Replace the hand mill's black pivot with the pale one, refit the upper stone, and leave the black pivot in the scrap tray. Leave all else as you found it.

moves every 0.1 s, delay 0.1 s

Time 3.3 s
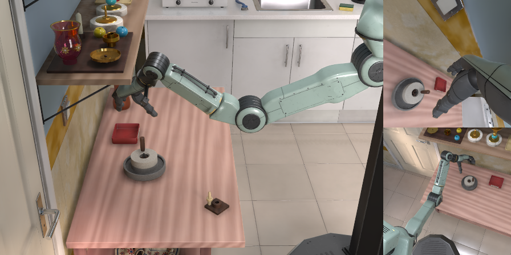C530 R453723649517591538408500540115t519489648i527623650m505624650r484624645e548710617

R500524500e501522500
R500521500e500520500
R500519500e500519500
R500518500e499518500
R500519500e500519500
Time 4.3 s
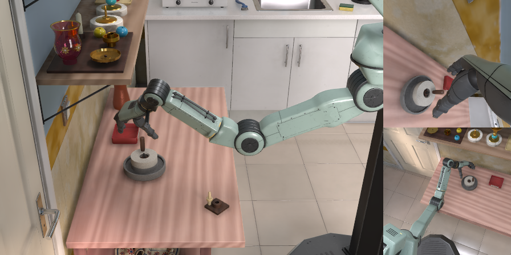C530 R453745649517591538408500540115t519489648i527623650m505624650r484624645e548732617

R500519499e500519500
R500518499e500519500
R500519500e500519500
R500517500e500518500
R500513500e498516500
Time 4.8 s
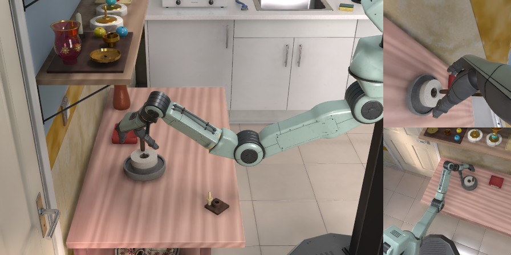C530 R453756649517591538409500540115t519489648i527623650m505624650r484624645e548742616

R500506500e498510500
hold
hold
hold
R500502500
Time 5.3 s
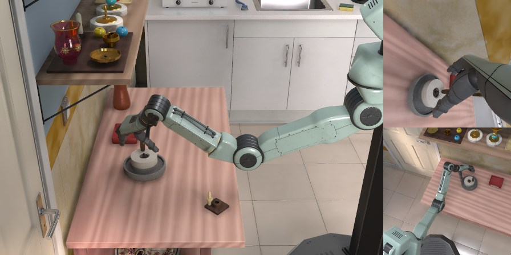C530 R453757649517591538409500540115t519489648i527623650m505624650r484624645e548745616

hold
hold
hold
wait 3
R501506503
R503513507
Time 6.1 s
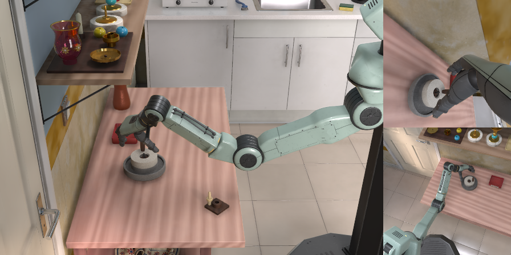C530 R453758649517591538409500540115t519489648i527623650m505624650r484624645e548746617

R504520511
R505524512
R505524511
R504519509t500501500i500499500m500498500r500498500
R503515506t500504501i500495500m500495500r500495500
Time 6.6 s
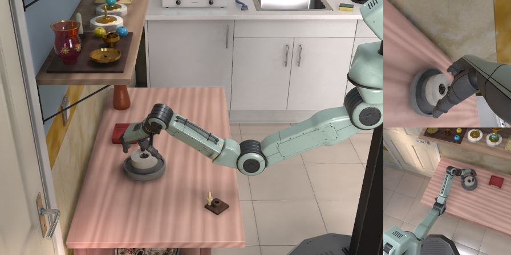C530 R455770655517591538409500540114t519489648i527623650m505623650r484624645e552753620

R502514503m500495500
R501511502i500496500m500495500r500495500
R501508502t500502500i500495500m500495500r500495500
R500505501t500502500i500495500m500495500r500495500
Ri500495500m500495500r500495500
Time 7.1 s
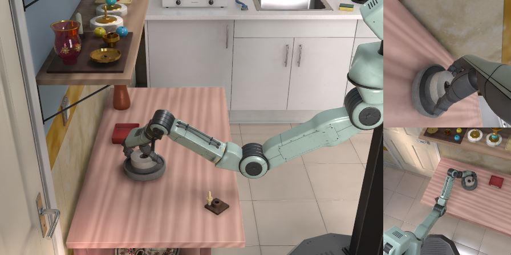C530 R456775656517591538409500540101t519494649i527614650m505615650r484616645e554756620

R500500500t500501499i500495500m500495500r500495500
Rt500502499i501500500m500499500r500495500
Rt500503500i500501500m500501500r500495500
Rt500505500r500495500
Rt500502500i500499500m500499500r500498500
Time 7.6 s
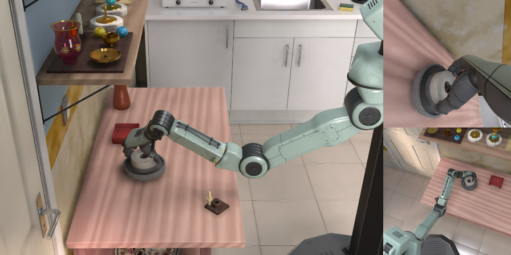C530 R456775656517591538409500540097t519497649i527613650m505614650r484608645e554756620

Rt500513501i500491501m500495500
Rt501526501i500484501m500491500
Rt501536500i499480501m500489500
hold
Rt502535498i499479500m500488499r500499500
R500499500t502534498
R500496500
R500491500
R500484500
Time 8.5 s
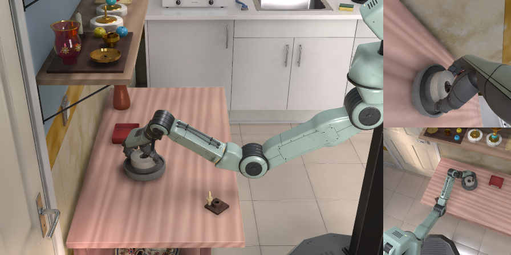C530 R456775656517591538409501540092t521501649i527612650m505612650r484606645e554756620

R500478500
R500474499
R500475499
R500480499t499534498
R500486500
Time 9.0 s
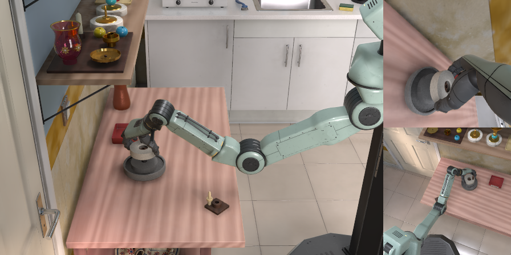C530 R456764656517591538409500540092t521501649i527612650m505612650r484606645e551751621

hold
hold
R501498499
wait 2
Rt498534498m501488499
R500497500
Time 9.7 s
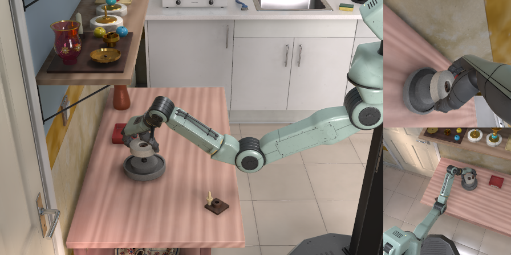C530 R456762656517591538409500540092t521501649i527612650m505612650r484606645e551750621

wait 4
R501497499
hold
hold
hold
R499497492
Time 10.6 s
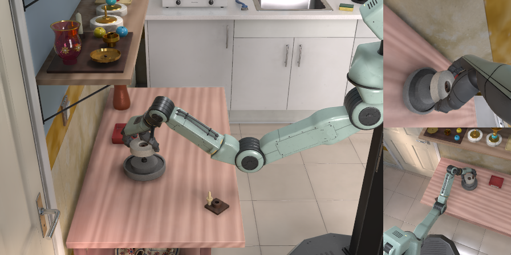C530 R456762656517591538409500540092t519501649i528612650m505613650r484606645e551750621

R497498483
R495499471501499500500
R493499462
R492499456
R491499453
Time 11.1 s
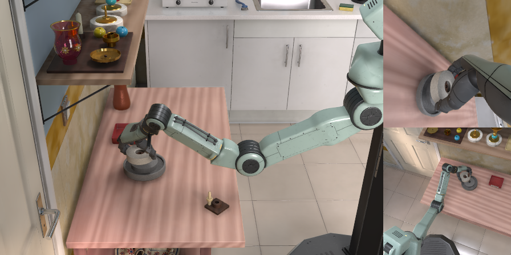C530 R453763640517591538408500540092t519501649i528612650m505613650r484606645e549748611

R491500453
R492501455
R493507460
R494515467
R496522479501500500500
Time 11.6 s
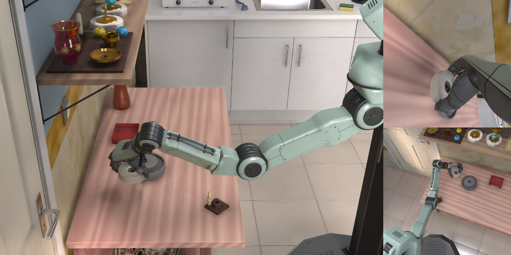C530 R448768617517591539408500540092t519501649i528612650m505613650r484606645e548743599

R498526489t501534499
R500527495
R500525499
R500518500
R500511500
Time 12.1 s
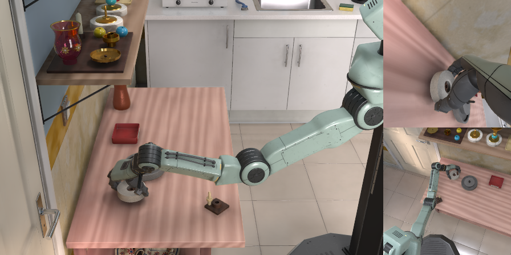C530 R448782614517590539408500540092t520501649i528612650m505612650r484606645e550747598

R501507500
R501505500
hold
hold
R501501500t501526500i499484501m501491500
R501500500t500509501i500495501m500497500
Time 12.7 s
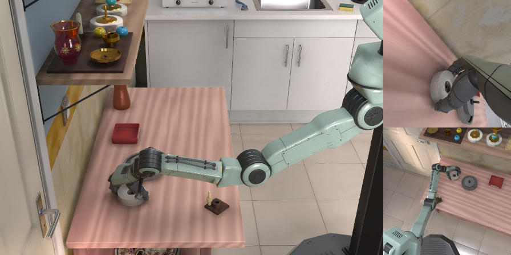C530 R448785614517590539408500540092t519501649i528612650m505613650r484606645e551748598

Rt500499500i500501500m500501500
R500500500r500501500
Ri500501500m500501500r500502500
R500498500t500500501m500501500
R499492498t500498500i500503500m500503500r500504500
R498485495t500493500i500507500m500507500r500509500
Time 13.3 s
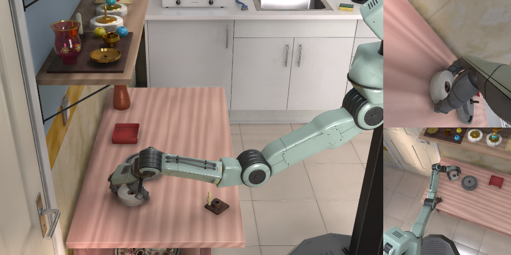C530 R448784614517590539408500540098t519498649i528615650m505615650r484609645e550747598

R497478493t501490499i499505501m500508500r500514500
R497476492t501493499i499503501r500512500
R498480494i499502500
R499488496i500502499
Rr500501500
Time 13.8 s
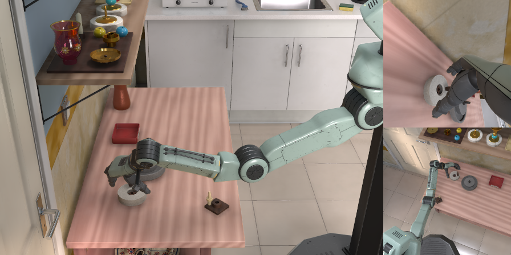C530 R446773610517590539408500540114t520489648i527621650m505623650r484623646e548741596

hold
R500500500i500501500
hold
hold
Ri499500500m500492500r500498500
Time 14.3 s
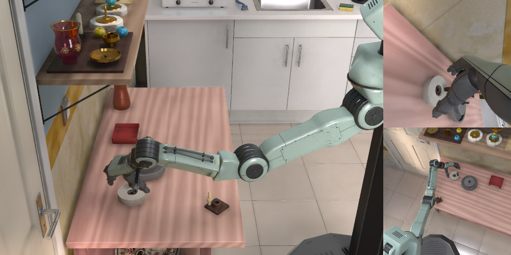C530 R446773610517590539408500540115t520489648i527623650m505623650r484624646e548741595

Ri497501500m500466493r500477499
Rt500499500i494501499m501438468r501441482
Rt500498500i494502499m502442448r502432453
Rm503466454r502451438
Rm501489474r502482453
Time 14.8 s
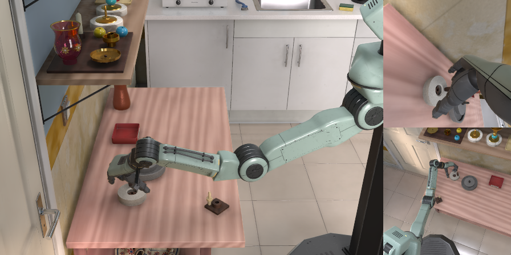C530 R446773610517590539408500540082t520488648i521624649m507555602r486551602e548741595

hold
Rm500499493r501500494
Rr500500498
hold
R501499503498500501500t499508502i499492502
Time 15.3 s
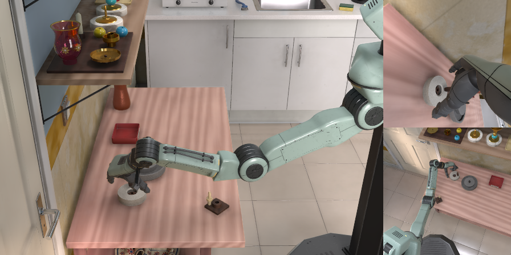C530 R446773610517590539408500540082t520487647i520625648m508552590r487548580e548741595

R502498510494499502500t499512502i499489502
R504498519490498503500t500514501i500487501
R506496527487498504500t500512500i500489500
R507495531484498505500t500509500i500490500
R507495532483498505500t500509500i500490500
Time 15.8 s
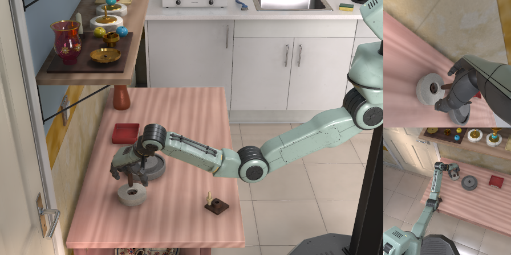C530 R448772620509597521407501537056t519505649i520608650m508552590r486548580e551750607

R508496532483498505500t500510500i500489500
R508496532483498505500t500511500i500489500
R507496533483498505500t500510500i500490500
R507495533483497505500t500510500i500490500
R507497533483497505500t500509500i500489500
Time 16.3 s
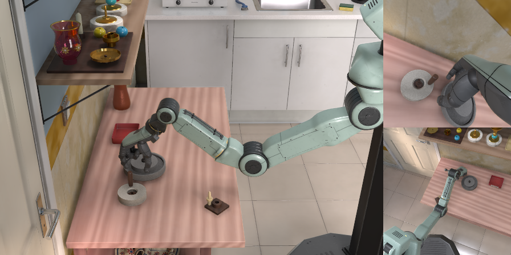C530 R452769637499599489405503531033t519519649i520592650m508552590r486548580e555756627

R507497533483498505500t500509500i501488500
R507497532483498505500t500510500i501488500
R507497532483498505500t500510500i500494500
R507497532482498506500t500501499i500497499
R507497532482498506500t501510498i502488497m500500498r500500498
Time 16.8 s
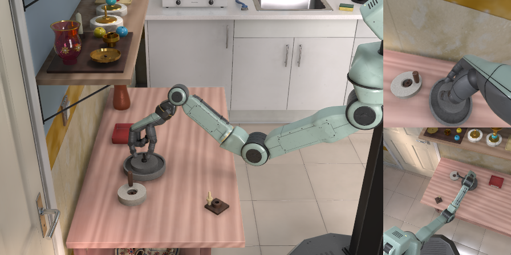C530 R455767653491590458404502526013t519532649i521578650m508552589r486548580e561758646

R507498532483497505500t500501500i500499500m500501500r501500500
R506498532483497505500t500503501r500500501
R506498530484498505500t500503500i500498500r500500501
R506499526487499505500t500501500i500502500m500500501
R504499519490499504500
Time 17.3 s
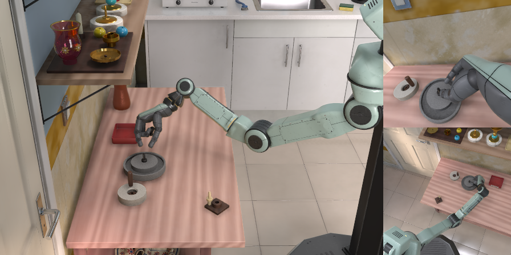C530 R459766669486572432402500521006t520537648i521573649m508553589r487548580e566754661

R502499510494499502500i499504501
R501500504
hold
hold
hold
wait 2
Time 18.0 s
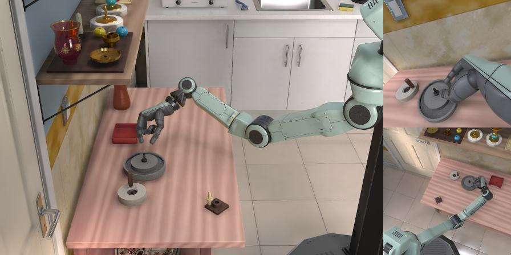C530 R459765671485568429402500520010t520536649i521577650m508553590r487548580e567752663

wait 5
R500500499
hold
hold
hold
R499504494
R497508487
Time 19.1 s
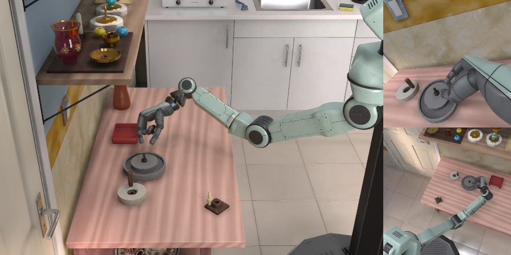C530 R459766670485568429402500520010t520536649i521577650m508553590r487548580e567753662

R496512480
R495513478
R496513482
R498511488t499502500i500497500
R499509492t500505500i501494500
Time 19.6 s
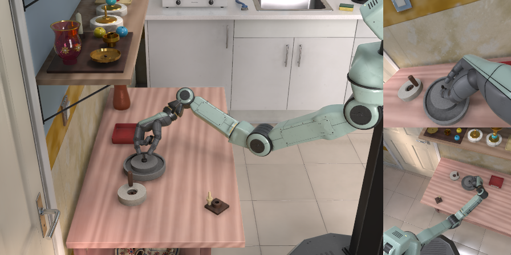C530 R457773661485568429402500520009t520536649i521577650m508553590r487548580e567759657

R499507494i501494500
R499504497t500505500i501494500
Rt500504500i501494500
Rt500504500i501494500
Rt500499500i501494500
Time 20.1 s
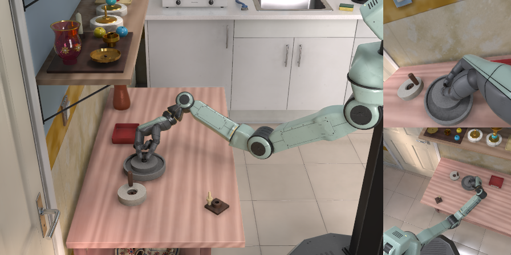C530 R457775659485568429402500520000t520542649i522568651m508553590r487548580e568760656

Rt500503499i500496498
Rt501509497i501491496m500500497r500500498
Rt501515495i502486494m500499496r500500496
Rt502516495i503485494
Rt501515495m500500496r500500496
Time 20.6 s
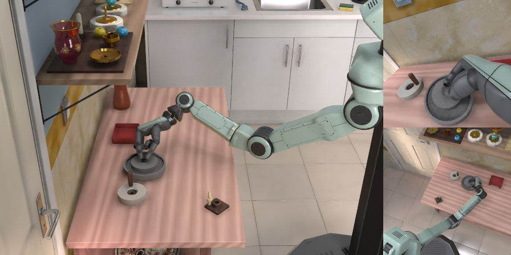C530 R457775659485568429402500520000t520544648i522566650m508552586r487549576e568760656

Rm500500496r500500497
Rm500500496r500500497
Rm500500496r500501497
hold
Rm500500496r500501497
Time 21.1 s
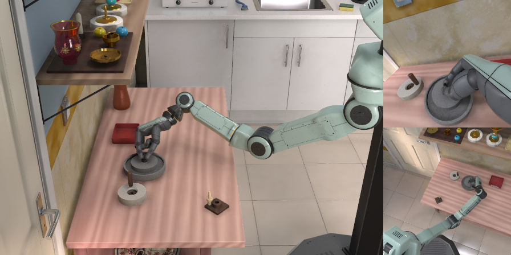C530 R457775659485568429402500520000t520544648i523566650m508552580r487549572e568760656

R500498501
Rt502514496m500501497r500501497
hold
hold
R500495501t502514495m500501499r500501499
R500492501
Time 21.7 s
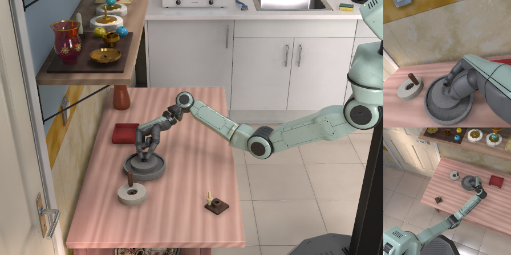C530 R457775659485568429402500520000t520544648i523566650m508553577r487551568e568760656

R500489500
R501487500
R501485500
R500482501
R500483501
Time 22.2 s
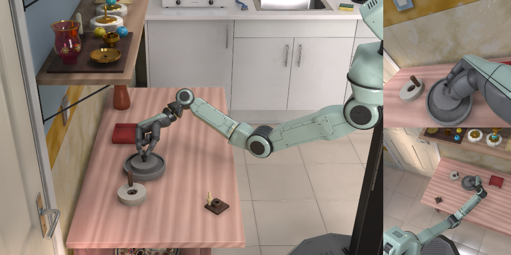C530 R456769659485568429402500520000t518544648i523566650m508554576r487551568e566758656

R501490501
hold
R500501499t504514496i501486495
hold
hold
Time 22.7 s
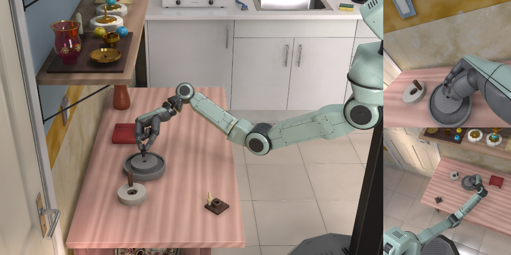C530 R457765659485568429402500520000t519544648i522566650m508554576r487551568e566757657

hold
hold
hold
R500501500
hold
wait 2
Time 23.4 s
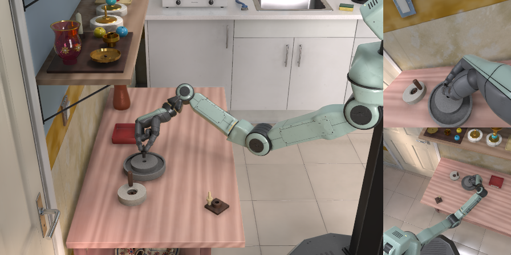C530 R457766659485568429402500520000t519544648i522566650m508554576r487551568e566757657

R498500506500504500500
R496500514500508500500t505514496
R493499524500512500500
R491499531499516500500
R490499534500518499500
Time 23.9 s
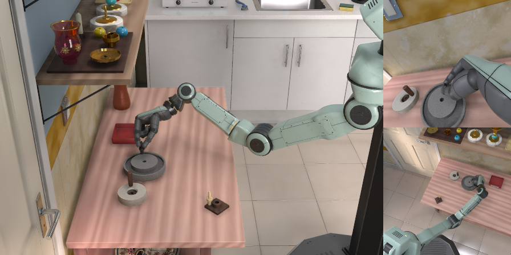C530 R453765669473568432407500537000t520544648i522566650m508554576r487551568e567758658

R489499534500519499500
R489498535500519500500
R489499535500519500500
R489499534501519500500
R488499533501518500500
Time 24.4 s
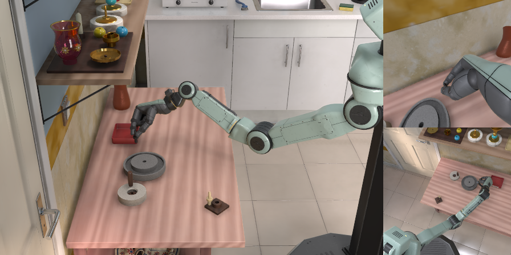C530 R446765689452568445425502567000t520544649i522566650m508554576r487551568e567756660

R488499533501518500500
R488499533500519500500
R488499533500519500500
R488499533501519499500
R488502532501519499500
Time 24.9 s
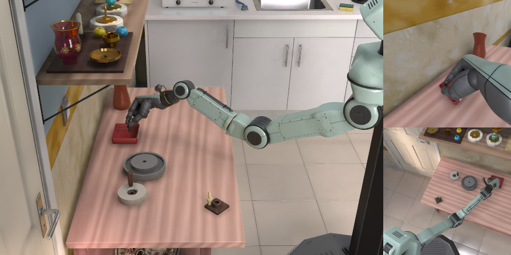C530 R439765709437568464452502588000t520544649i522566650m508554576r487551568e563750661

R489506529501517500500
R493516520501512500500
R496525510501506500500
R498526503500503500500
R500522500
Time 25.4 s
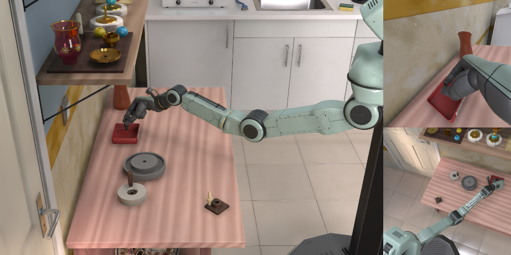C530 R435774719431568476469502595000t520544649i522566650m508554576r487551568e561745661

R500515499
R500509499t503511496i502489496
R500504500t501504499i501496499
R500503500t500499500i500501500
hold
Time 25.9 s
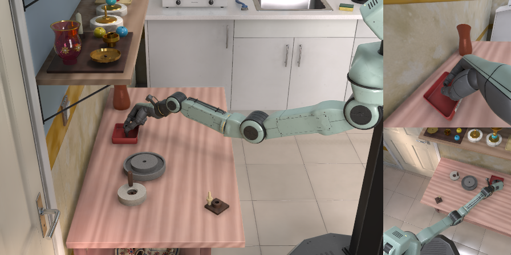C530 R435779718431568476469502595000t520543649i522567650m508554576r487551568e561746660

Rt500499500
Ri499501500
Rt500497500i499503500
Rt500493500i499509500m500499503r500499503
Rt500492500i499509500m500499504r500498507
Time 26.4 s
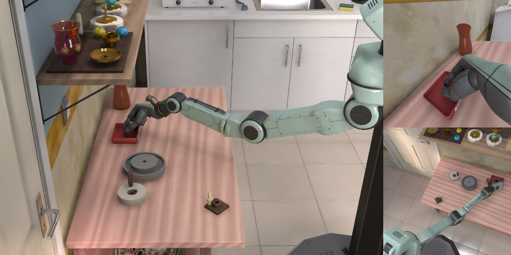C530 R435779718431569476469502595004t520539649i521571650m508554577r487551568e561746660

Rt500496500m500499509r500497508
Ri500502500m500500505r500498508
R501497500t500501500m500500503r500499505
R502490501m500500503r500500503
R505483499r500500502
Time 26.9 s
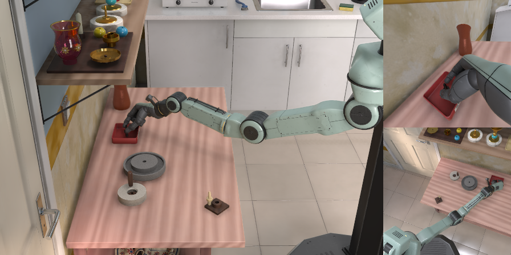C530 R435777719431568476469502595011t520535649i521577650m508553584r487548578e561746660

R510478493500498500500
R516481485501495500500m500500503
R520489478501493499500
R523497472500492499500
R526499467500491500500m500500502
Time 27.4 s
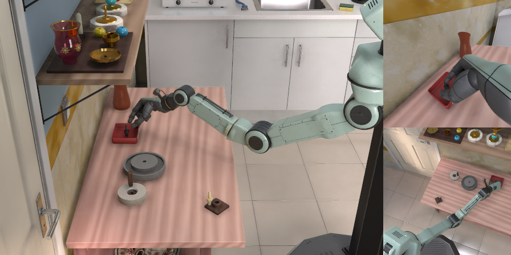C530 R445769709434569471461501592010t520535649i521577650m508553589r487548580e568759657

R529500463501489500500m500500501
R531500461501488499500
R531500460500488499500
R531500460500489499500
R531500460500489499500
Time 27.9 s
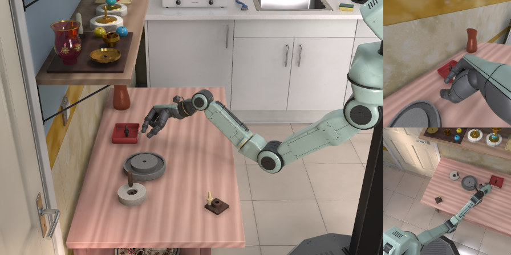C530 R462769688441570461445500583010t520535649i521577650m508553590r487548580e580775649

R531499460500488499500
R531499460500488499500
R531500460500488499500
R531500460500488499500
R531499461500488499500
